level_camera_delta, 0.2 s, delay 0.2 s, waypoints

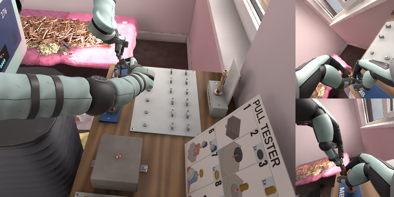R -96 609 767, -80 45 40, 45 0 89, 0, tips 13 30 105, 14 47 105, 5 37 62. L -87 557 764, 0 100 0, -28 0 -96, 3, tips 13 -29 104, 13 -52 105, 6 -38 53. Base. Camera 668, 3 72 69, 100 -4 0

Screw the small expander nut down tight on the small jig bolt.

R500500500t500501499i500500500m500500501 L500501501500423500504t500504500i500498500m500501502 B500500500
